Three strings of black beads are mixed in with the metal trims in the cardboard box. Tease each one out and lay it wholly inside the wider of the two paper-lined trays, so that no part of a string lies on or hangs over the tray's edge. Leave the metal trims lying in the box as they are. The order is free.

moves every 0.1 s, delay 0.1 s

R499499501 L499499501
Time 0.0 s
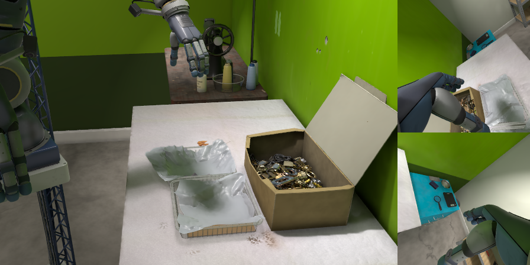C526 R441566366500600500556500417081t513490603i518589604m503590605r489590602e358482415 L490572490500600500444500583081t513510603i518411604m503411605r489410602e418483480

Lm500501500
Li498500500m500516499r500509501
Li496500500m500537488r500536496
Li496500500m501547468r502554473
Li497500500m502536463r502545457
Lm501517472r502522462
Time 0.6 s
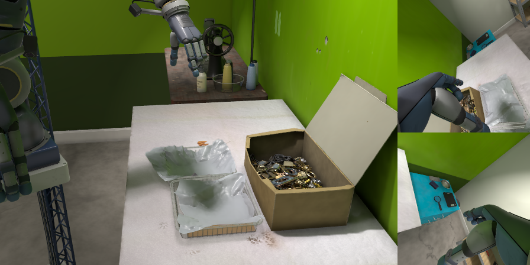C526 R441566366500600500556500417081t513490603i518589604m503590605r489590602e358482415 L490572490500600500444500583065t513510603i514411604m504454585r490456589e418483480

Lr501504480
Lm500502494r500501493
Lt500499500i500501500m500500496r500499495
L503502502500498500500t500488501i500511501
L509507504500495500500t500486501i500514501
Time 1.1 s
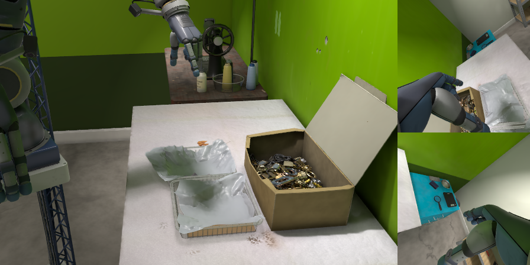C526 R441566366500600500556500417081t513490603i518589604m503590605r489590602e358482415 L490572491500600500444500583059t513510603i513412604m505464563r491467557e418483480

L518512506500491500500t500486501i500515501
L526517509500487500500t500488500i500513500
L530521510500485499500t500487500i500513500
L532522511500484499500t500487500i500512500
L533522511500483500500t500489500i500512500
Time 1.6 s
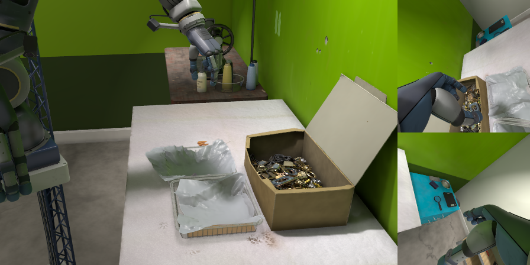C526 R441566366500600500556500417081t513490603i518589604m503590605r489590602e358482415 L503581494500600500427500569027t513488605i513435605m505463562r491466556e427487484

L532522511500482500500t500492500i500512500
L532522510500483499500t500491500i500505500
L532522510500483499500t500491500i500505500
L532522511500483500500t500495499i500506499
L532521511500483500500t501486495i502519494m501500498r500500498
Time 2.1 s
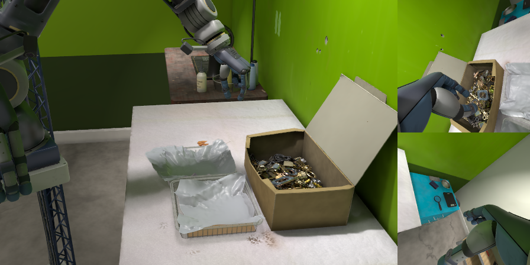C526 R441566366500600500556500417081t513490603i518589604m503590605r489590602e358482415 L522594500500600500409500541007t513474605i513447606m505464562r491466556e441495487

L531521510501483499500t500493498i500507498m501500500r500500499
L532522510501483499500t501486496i502510496m500500498r500500498
L532522511500483500500t500504502i499494502m500500501r500500501
L533522511500483500500i499492502
L532521510500484499500
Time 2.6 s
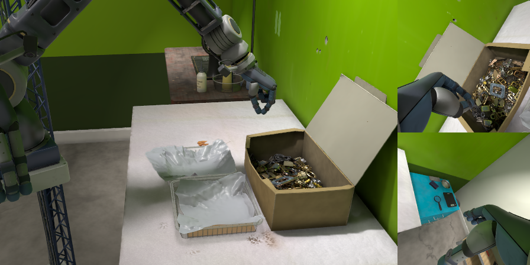C526 R441566366500600500556500417081t513490603i518589604m503590605r489590602e358482415 L540606506499600500400499510000t513467603i514455604m505464561r491466554e456507487

L530520509500485499500t499503501
L525516508500488499500
L518511506501491499500
L509506504501494500500
L503502501500498500500
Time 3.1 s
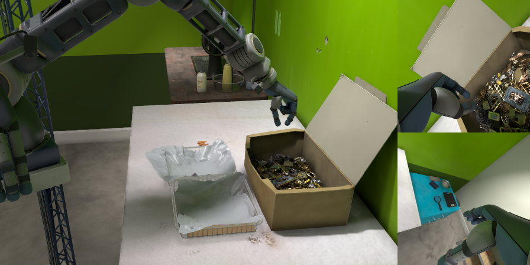C526 R441566366500600500556500417081t513490603i518589604m503590605r489590602e358482415 L554616510500600500401500487003t512472605i513449605m505463562r491466555e469521481

hold
hold
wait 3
L498498501
hold
L498498501
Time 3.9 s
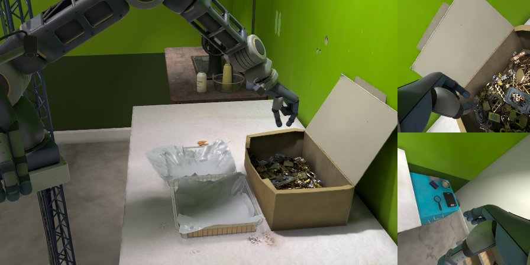C526 R441566366500600500556500417081t513490603i518589604m503590605r489590602e358482415 L554616510500600500401500486003t512472605i513449605m505463562r491466555e469522480

hold
hold
L499507508500499500500
L499516516500497500500
L500524523500495500500
L501528528500495500500
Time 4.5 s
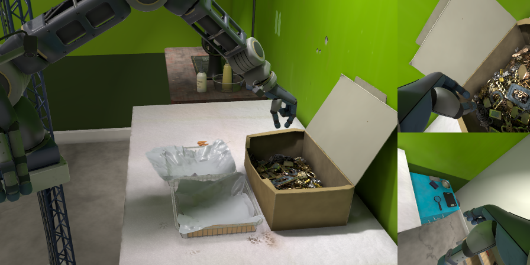C526 R441566366500600500556500417081t513490603i518589604m503590605r489590602e358482415 L554620514500600500401500484003t512472605i513449605m505463562r491466555e470524482

L500525525500496500500
L499517517500497499500
L499508508
hold
hold
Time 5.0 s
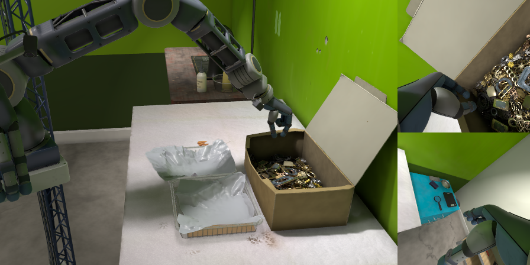C526 R441566366500600500556500417081t513490603i518589604m503590605r489590602e358482415 L554631524500600500403500477003t512472605i513449605m505463562r491466555e473534490

hold
hold
L501500501502502501500t500501500
L502502500503505502500
L504504499505509502500
L505506499506511503500
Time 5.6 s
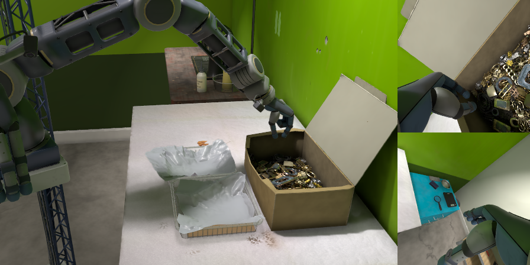C526 R441566366500600500556500417081t513490603i518589604m503590605r489590602e358482415 L555632524498600503402499482004t512472605i513449605m505463562r491466555e474535489

L506507499507512503500
L506507499508513503500
L506507499508514503500
L507508498508514504500
L506508499508514504500
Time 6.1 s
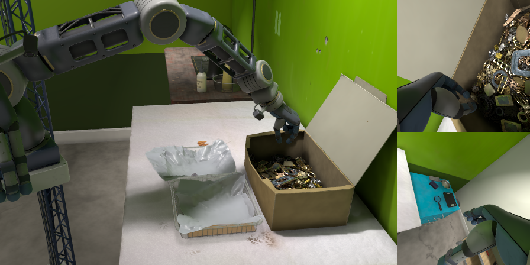C526 R441566366500600500556500417081t513490603i518589604m503590605r489590602e358482415 L559636524495598518400493507004t512473605i513449605m505463562r491466555e477542488

L506507499507513503500
L506506500507512503500
L505506499507512503500
L503505499505509502500
L502502499503506501500
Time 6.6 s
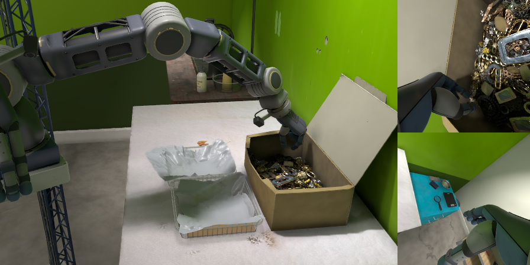C526 R441566366500600500556500417081t513490603i518589604m503590605r489590602e358482415 L563641523494594533405484528004t512473605i513449605m505463562r491466555e479550486

L501501500
hold
hold
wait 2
L499505502
L500512503
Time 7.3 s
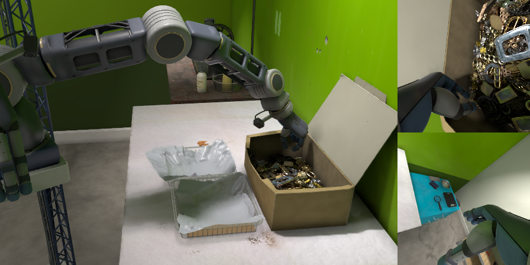C526 R441566366500600500556500417081t513490603i518589604m503590605r489590602e358482415 L563641523495594535407483532004t512473605i513449605m505463562r491466555e480552486

L499514503
L499512503
L499510503
L498510502
L499505501
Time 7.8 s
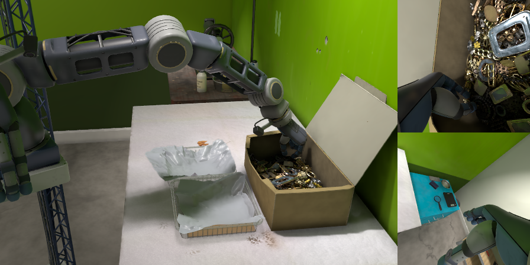C526 R441566366500600500556500417081t513490603i518589604m503590605r489590602e358482415 L564648525495594535407483531004t512473605i513449605m505463562r491466555e480558488

hold
hold
Lt500496500i500503501
hold
Lt500499500i500501500
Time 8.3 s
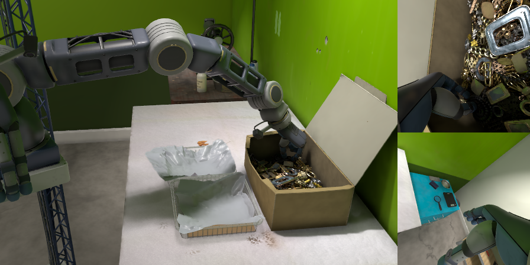C526 R441566366500600500556500417081t513490603i518589604m503590605r489590602e358482415 L564650525495594535407483531003t512472605i513449605m505463562r491466555e480559489

L499499501t501493498i501506498m500500499r500500499
Lt500498500i500502500m499500500r500500501
Lt500499500i500501500
Lt501495498i501506498m500500499r500500499
Lt501494498i501506498m500500498r500500497
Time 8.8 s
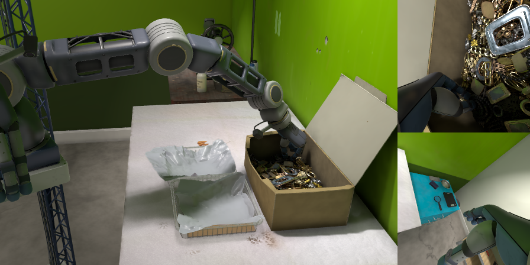C526 R441566366500600500556500417081t513490603i518589604m503590605r489590602e358482415 L564650525495594535407483532000t512470605i513452606m505464562r491466556e480559489

Lm501500497
L499499500r500500498
L499498500m500500497r500499498
L499493499
L499487498i501506498r500499498e501491495
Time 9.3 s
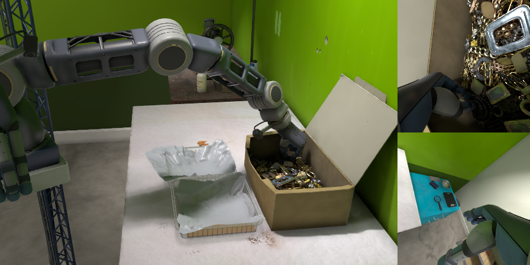C526 R441566366500600500556500417081t513490603i518589604m503590605r489590602e358482415 L564650525495594535407483531000t513469604i514453606m506463559r491466552e480559489

L500484498m500500499e499489492
L500483498
L499484498m500500499
L499482498t501494498
L498481499498500500500
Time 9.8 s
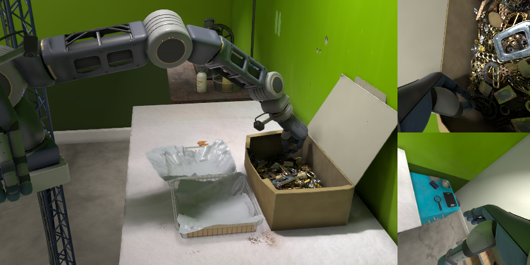C526 R441566366500600500556500417081t513490603i518589604m503590605r489590602e358482415 L564642524495594535407483531000t513469604i514453605m505463557r491465550e480553486

L497476499497499499500r500500499
L495468501495498499500m500500499
L494460501493497498500i501506498
L494456501492497498500
L494455501492497498500
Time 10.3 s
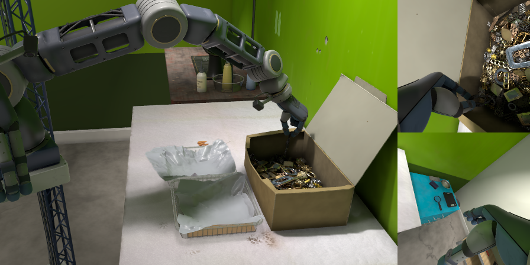C526 R441566366500600500556500417081t513490603i518589604m503590605r489590602e358482415 L562628523496596528405487530000t513469604i514453605m505463556r491465550e477542487

L493456502492497499500
L493456502492497499500
L493456502492496498500
L493455501492496498500
L493456501492497498500e490481499
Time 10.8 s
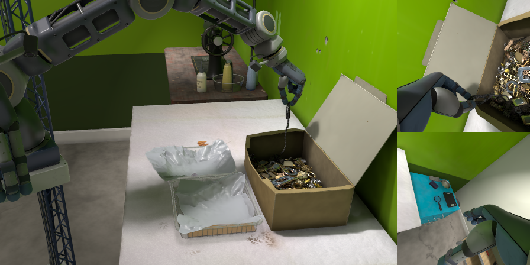C526 R441566366500600500556500417081t513490603i518589604m503590605r489590602e358482415 L559604523498599513403495525000t513469604i514453605m505463556r491465550e470527489

L494458502493497499500e491484500
L495466501494498499500e492488502
L495476501495499499500
L497487501
hold
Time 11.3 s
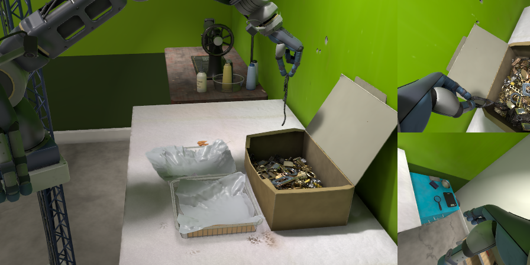C526 R441566366500600500556500417081t513490603i518589604m503590605r489590602e358482415 L557585523500600500402500521000t512469604i514453605m505463556r491465550e465519490

hold
hold
hold
hold
hold
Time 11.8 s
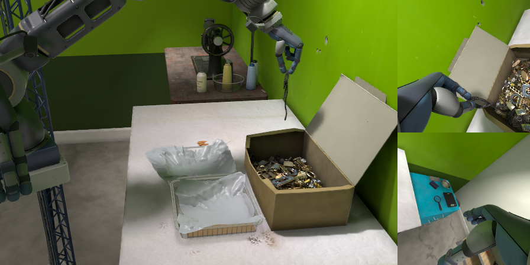C526 R441566366500600500556500417081t513490603i518589604m503590605r489590602e358482415 L557584523500600500402500521000t512469604i514453605m505463556r491465550e465519490

hold
hold
hold
hold
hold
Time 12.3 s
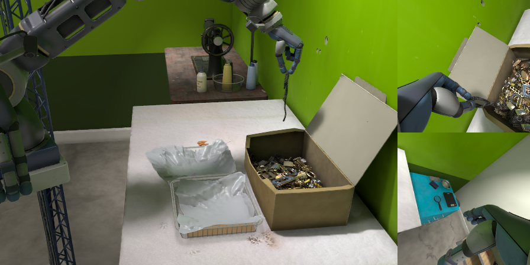C526 R441566366500600500556500417081t513490603i518589604m503590605r489590602e358482415 L557584523500600500402500521000t512469604i514453605m505463556r491465550e465519490

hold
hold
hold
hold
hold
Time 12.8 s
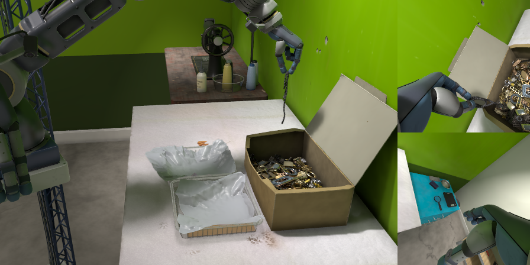C526 R441566366500600500556500417081t513490603i518589604m503590605r489590602e358482415 L557584523500600500402500521000t512469604i514453605m505463556r491465550e465519490

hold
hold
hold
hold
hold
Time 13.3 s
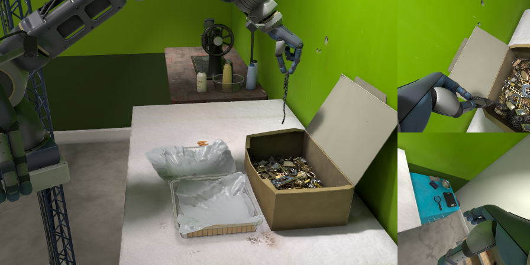C526 R441566366500600500556500417081t513490603i518589604m503590605r489590602e358482415 L557584523500600500402500521000t512469604i514453605m505463556r491465550e465519490

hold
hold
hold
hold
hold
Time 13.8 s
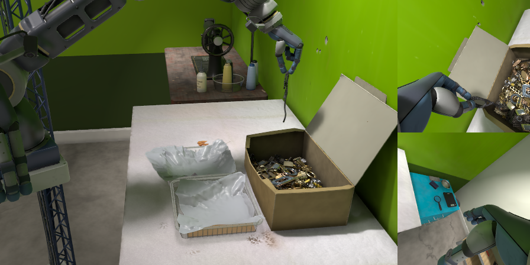C526 R441566366500600500556500417081t513490603i518589604m503590605r489590602e358482415 L557584523500600500402500521000t512469604i514453605m505463556r491465550e465519490

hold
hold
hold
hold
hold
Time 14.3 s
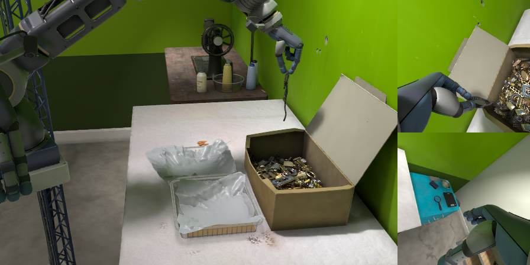C526 R441566366500600500556500417081t513490603i518589604m503590605r489590602e358482415 L557584523500600500402500521000t512469604i514453605m505463556r491465550e465519490

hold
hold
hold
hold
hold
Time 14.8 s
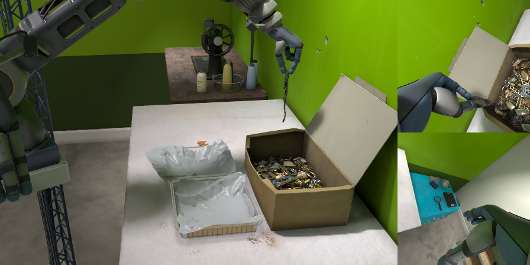C526 R441566366500600500556500417081t513490603i518589604m503590605r489590602e358482415 L557584523500600500402500521000t512469604i514453605m505463556r491465550e465519490

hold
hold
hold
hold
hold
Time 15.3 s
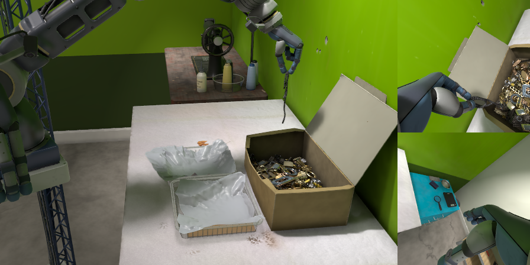C526 R441566366500600500556500417081t513490603i518589604m503590605r489590602e358482415 L557584523500600500402500521000t512469604i514453605m505463556r491465550e465519490

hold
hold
L493499496
L487499490
L482498483
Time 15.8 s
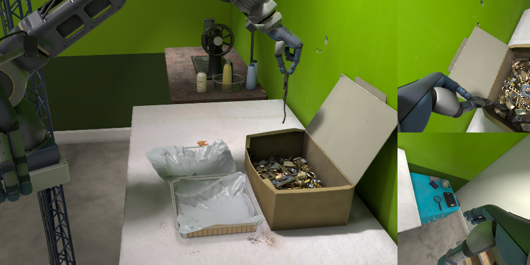C526 R441566366500600500556500417081t513490603i518589604m503590605r489590602e358482415 L556584522500600500402500521000t512469604i514453605m505463556r491465550e464518489

L477498479
L472498475500501500500
L469499472500502500500
L468499470
L467499470500501500500
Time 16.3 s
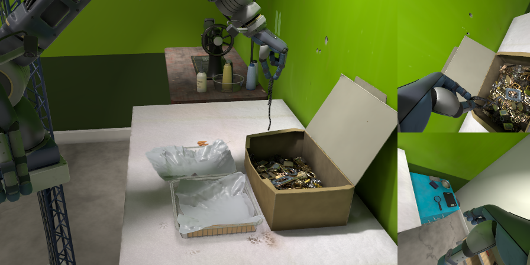C526 R441566366500600500556500417081t513490603i518589604m503590605r489590602e358482415 L543584510500600500403500522000t512469604i514453605m505463556r491465550e454504482

L467499471500501500500t501493499
L468499471
L468499472500501500500
L468499471500502500500t501494498
L468499471t500496499i500505499
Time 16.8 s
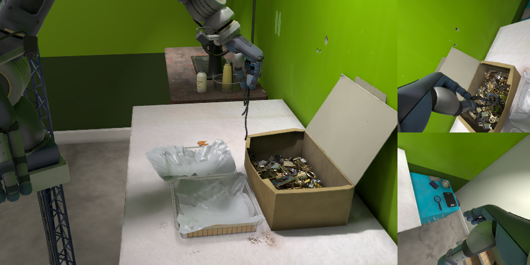C526 R441566366500600500556500417081t513490603i518589604m503590605r489590602e358482415 L526584493501600500403501524000t513468605i514453605m505463556r491465550e440492476

L468500471500501501500i500503500m500500501r500500501
L470504473t500498499i500502500m500500502r500501502
L473510476499501500500t500497499m500500503
L480519483m500500503r500501502
L488526490500501500500r500500502
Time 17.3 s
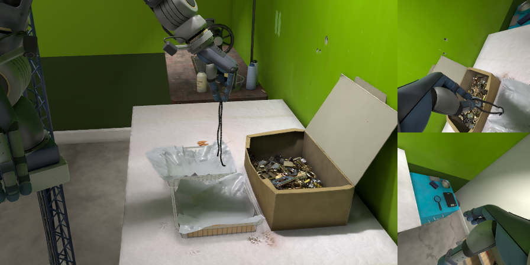C526 R441566366500600500556500417081t513490603i518589604m503590605r489590602e358482415 L510586478501600500403500526000t512469605i514455606m505463558r491466551e427485472

L494530496m500500502r500500502e518509504
L498531499
L499531500r500500501
L499531502i500501500m500500501
L500531501r500500501
